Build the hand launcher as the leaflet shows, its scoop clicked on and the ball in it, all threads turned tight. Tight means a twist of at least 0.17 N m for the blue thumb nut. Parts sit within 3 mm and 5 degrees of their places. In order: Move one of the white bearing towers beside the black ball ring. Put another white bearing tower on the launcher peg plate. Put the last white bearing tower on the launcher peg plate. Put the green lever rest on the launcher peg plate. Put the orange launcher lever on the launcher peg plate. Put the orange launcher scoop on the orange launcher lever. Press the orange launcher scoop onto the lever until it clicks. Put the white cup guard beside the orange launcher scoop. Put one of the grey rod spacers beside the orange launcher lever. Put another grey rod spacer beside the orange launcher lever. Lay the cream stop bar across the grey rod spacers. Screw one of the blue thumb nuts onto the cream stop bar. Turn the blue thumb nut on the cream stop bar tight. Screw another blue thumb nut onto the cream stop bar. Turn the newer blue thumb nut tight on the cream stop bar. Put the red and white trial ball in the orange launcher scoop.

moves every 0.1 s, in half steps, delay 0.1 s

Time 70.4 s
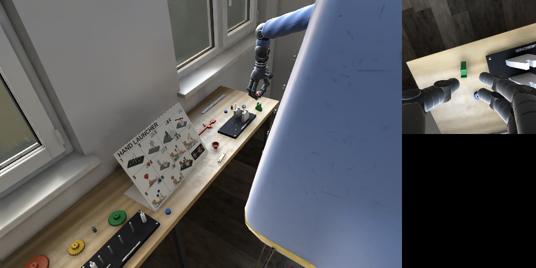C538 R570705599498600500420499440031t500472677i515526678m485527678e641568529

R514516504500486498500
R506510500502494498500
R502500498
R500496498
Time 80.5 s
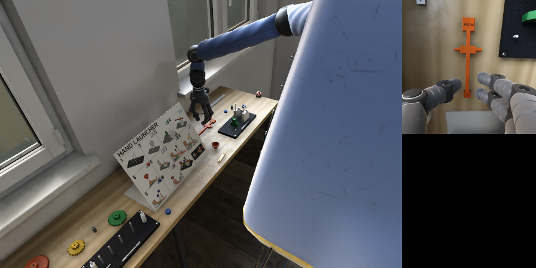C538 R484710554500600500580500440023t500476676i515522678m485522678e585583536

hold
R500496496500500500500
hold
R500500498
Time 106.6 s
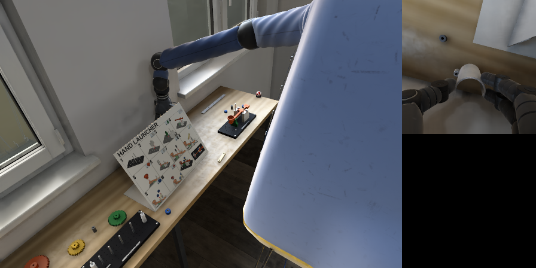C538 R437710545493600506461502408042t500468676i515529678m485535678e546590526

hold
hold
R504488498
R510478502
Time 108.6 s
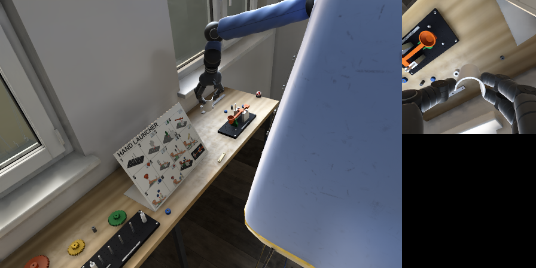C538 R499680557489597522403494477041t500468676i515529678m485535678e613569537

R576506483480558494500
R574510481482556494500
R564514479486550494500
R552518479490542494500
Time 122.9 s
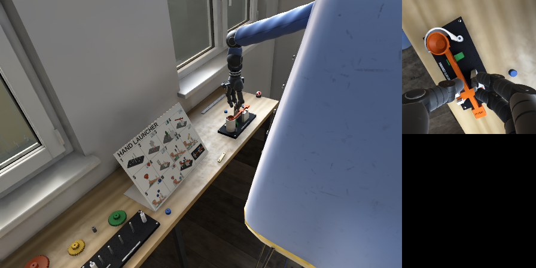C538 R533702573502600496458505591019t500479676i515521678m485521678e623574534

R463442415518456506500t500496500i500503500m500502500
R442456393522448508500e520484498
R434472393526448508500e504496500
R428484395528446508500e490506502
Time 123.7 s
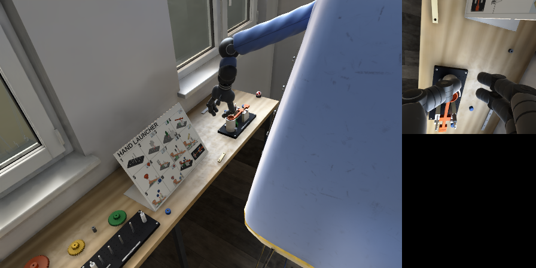C538 R507689533484595527410474536025t500475676i515523678m485523678e624572534

R422488397514450498500e440526509
R424488401510450494500e424524507
R424488403506450492500e418522505
R424488403506450492500
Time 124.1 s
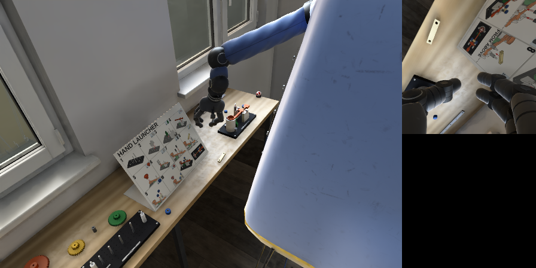C538 R490687511475593528403475496025t500475676i515523678m485523678e609579536

R422486401508450492500
R422488401508450494500
R422486401508450494500e404518493
R424486401508450494500e400514490
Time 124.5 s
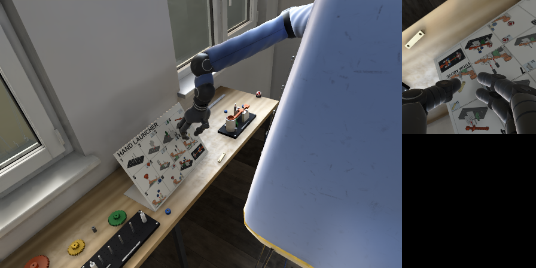C538 R473685490470593523411482458025t500475676i515523678m485523678e587585535

R424488401508450494500e402514486
R422488401510450494500e398514482
R422488401510450496500e400514476
R424488403510450498500e408510473
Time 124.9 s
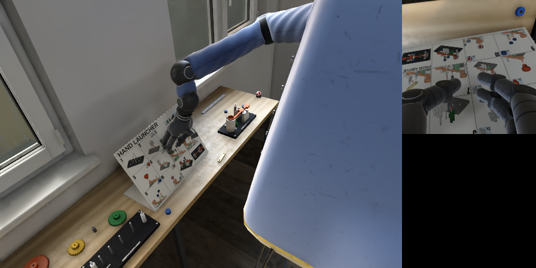C538 R456683468467593517434490426025t500475676i515523678m485523678e562588532

R424486401510448498500
R424486401512450498500
R424486399512450498500
R424488403512450498500
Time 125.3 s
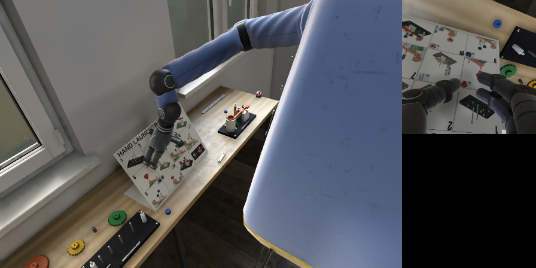C538 R439681447463592511467498406025t500475676i515523678m485523678e539590524

R422490403512450500500e409496453
R419498407512452498500
R413506413512450494500
R407524427510450486500
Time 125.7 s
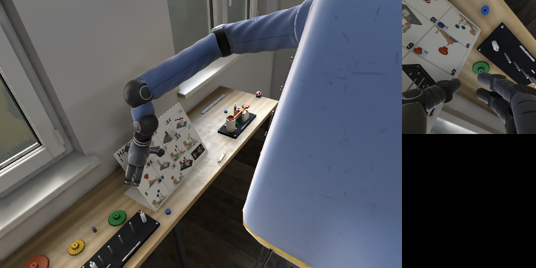C538 R420680426463593506505508400025t500475676i515523678m485523678e516589512

R403540439510450480500e399486424
R403552451510450476500e389456418
R403556463508450474500e393462406
R414554473506456476500e410484401
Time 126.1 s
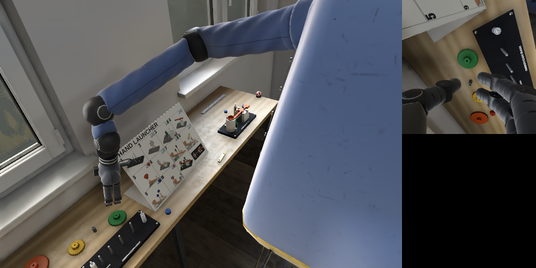C538 R399691414478597501545511411025t500475676i515523678m485523678e492585494

R424552475504458478500
R428550477504460482500
R432550477504462484500
R444546479502468488500
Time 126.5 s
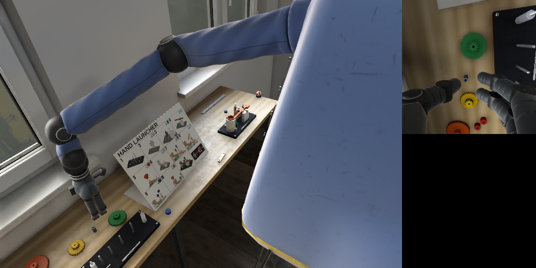C538 R382703409495600500572503431025t500475676i515523678m485523678e473583470

R462538485502480494500
R480528492502490500500
R494514498502496502500
hold
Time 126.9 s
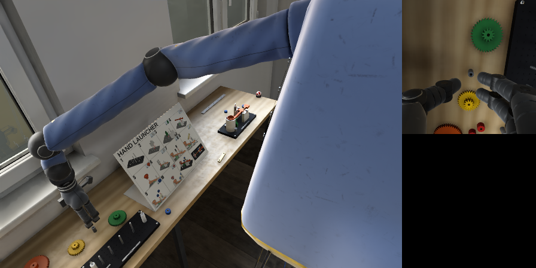C538 R374711406500600500581500441025t500475676i515523678m485523678e465585452

R504496500500500502500
hold
hold
hold
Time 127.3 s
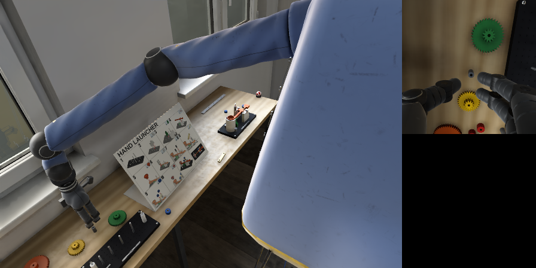C538 R374711406500600500581500442025t500475676i515523678m485523678e465585452

hold
R502500500
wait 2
R502498498
hold
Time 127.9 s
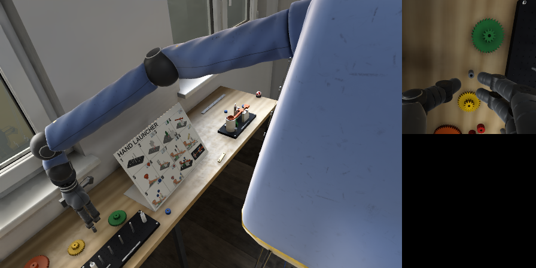C538 R374711406500600500581500442025t500475676i515523678m485523678e465585452

hold
R500510498
R498528500
R498544500
R498554500500500498500
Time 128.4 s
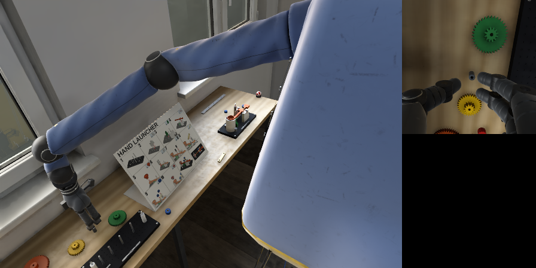C538 R374716407500600500581500442025t500475676i515523678m485523678e465587450

R500548498
R500530498t500502500i500498500m500497500
R504518500t500505500i500495500m500495500
R504508500m500495500
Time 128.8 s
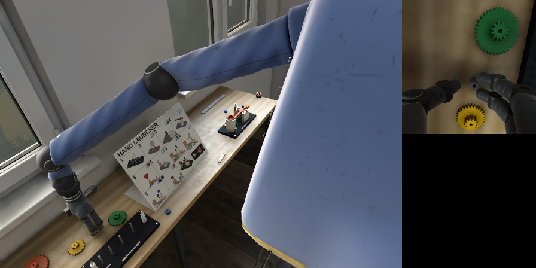C538 R373725407501600500581499442024t500476676i515523678m485522678e464593444

R502500500t500504500i500495500m500495500
R500498498t500504500i500495500m500495500
Rt500504500i500495500m500495500
Rt500504500i500495500m500495500
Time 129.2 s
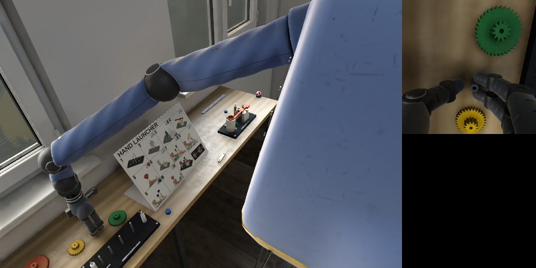C538 R373726407501600500581499442012t500481676i515516678m485516678e465594443

Rt500504500i500495500m500495500
Rt500504500i500495500m500495500
Rt500504500i500495500m500495500
Rt500504500i500495500m500495500
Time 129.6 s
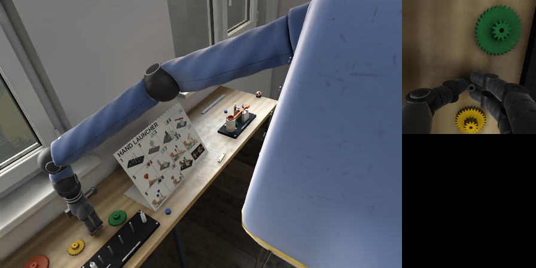C538 R373726407501600500581499442002t500486676i515511678m485511678e465594443

R502494498t500502499i500498499m500499499
R502490498t500504498i500497498m500498498
R502484500t500506496i500495496m500496497
R502478500t500506497i500495497
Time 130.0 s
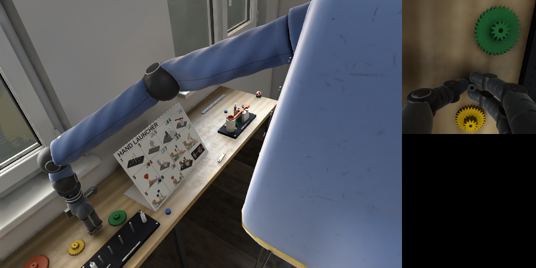C538 R373725407501600500581499442000t500488676i515510678m485508677e465593443

R502480500t500506498i500494498m500496499
hold
hold
Rt500503499m500497499
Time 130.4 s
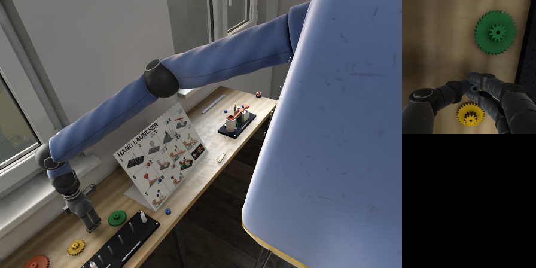C538 R373722407500600500581499442000t500492674i515506676m485505677e465592445

R502498498i500497499
R506488498
R512476496500502502500
R528456494500504506500m500497499
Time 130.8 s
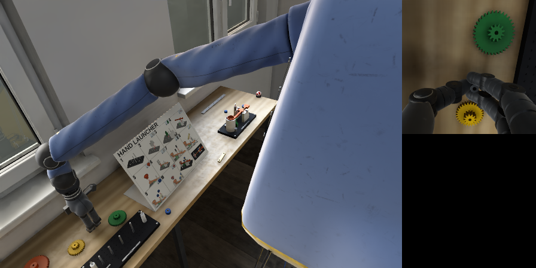C538 R374721407500600500581500441000t500492675i515505676m485505677e465591446

R546434491500508510500e533486589
R558422491500510516500
R568422489500510518500
R572422487498512520500
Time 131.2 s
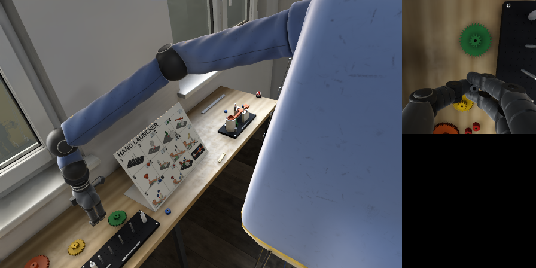C538 R384707405490599501577508437000t500492675i515505676m485505677e472587465

R576418487498512522500
R584416493498512524500
R596422509496514524500
R604440530496514522500
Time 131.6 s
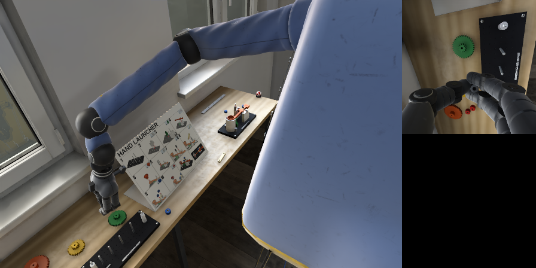C538 R402689404471596501568521430000t500492675i515505676m485505677e485583487

R605462554498514516500e591492591
R601482572500514510500e593492583
R597494581502514504500e593494575
R593500583502514498500e591492569
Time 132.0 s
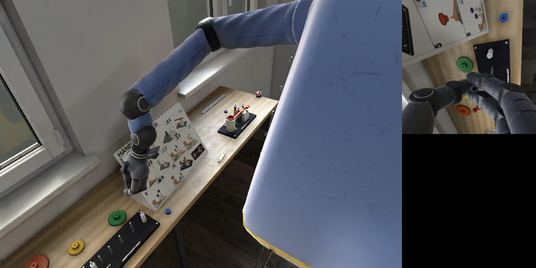C538 R424682418460592504557528423000t500492675i515505676m485505677e505581507

R593500585502516494500e589488563
R593500587502516494500e595486561
R593498585502514496500e601486554
R595498587502516496500e605484550
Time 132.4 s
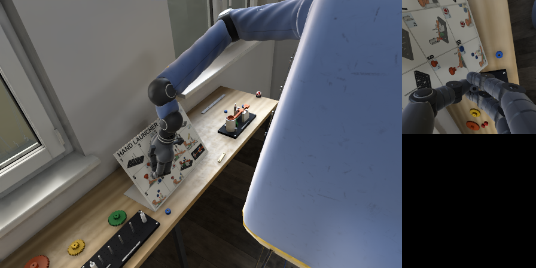C538 R445682437463593509548527417000t500492675i515505676m485505677e525579521

R595498587504516494500e605484546
R591500583504514494500e607482542
R591500583504516494500e613482540
R593498585504516496500e621480534
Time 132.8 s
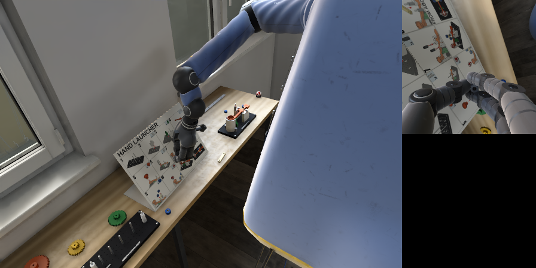C538 R466682457467593515539528412000t500492675i515505676m485505677e548575532

R593498585504516496500
R593498585504516496500
R593498585504516494500
R591496583504514494500e628474510
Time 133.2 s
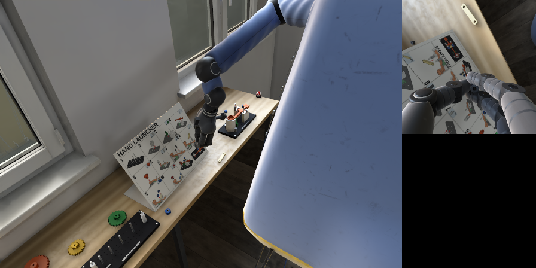C538 R487682477472594521529529409000t500492675i515505676m485505677e575571538

R591496583504514496500e630470502
R591498585506516496500e632472498
R589500589506516496500e630476488
R581502593504516496500e626474484
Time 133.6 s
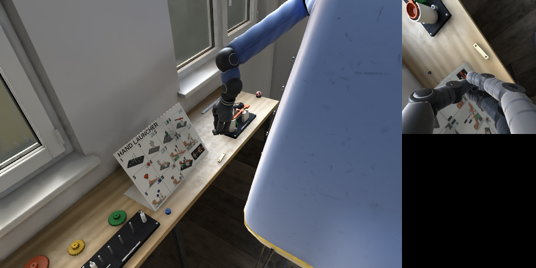C538 R507682497478594526519531407000t500492675i515505676m485505677e603565539

R574506601500516494500e612474480
R566506607498516492500e596476481
R558508611494516490500e576478483
R554512613488514490500e560478483
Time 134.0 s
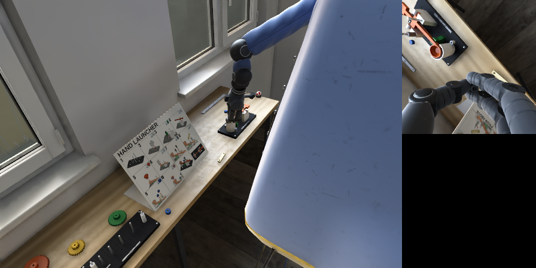C538 R523685520486595528509529405000t500492675i515505676m485505677e626559536

R550512613484514490500
R552510615482516490500
R552510615482514492500
R552512613484514492500
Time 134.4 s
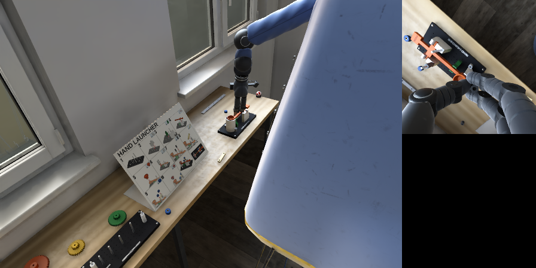C538 R535688546495599516500516401000t500492675i515505676m485505677e636556533

R546512597488512494500
R535512579490510496500
R525518552494508498500
R514520530
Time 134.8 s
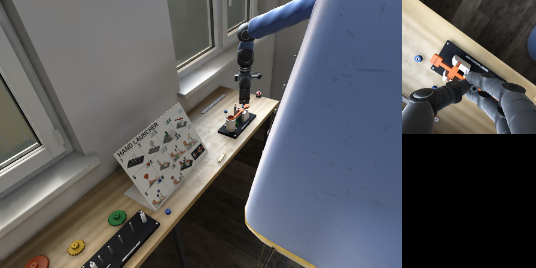C538 R544692567500600505492505400000t500492675i515505676m485505677e637556532

R506510512502502500500
hold
R502496496
hold
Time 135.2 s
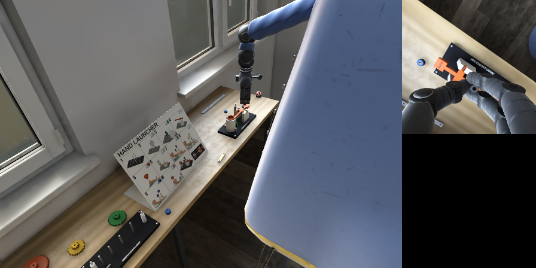C538 R545695570500600505490505401000t500492675i515505676m485505677e636557533

hold
hold
R498496496
hold
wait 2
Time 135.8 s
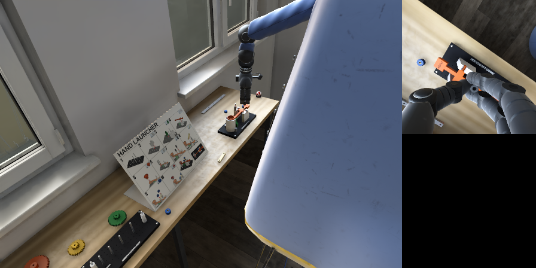C538 R545695570500600505490505401000t500492675i515505676m485505677e636557533

R498500500
R494504504500500498500
R496508502
R498508498
R500508496
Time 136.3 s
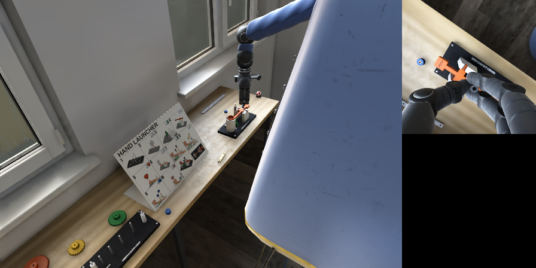C538 R544696570501600505490505401000t500492675i515505676m485505677e634558533

R502508498
R502504498
hold
Rt500501500i500499500m500499500
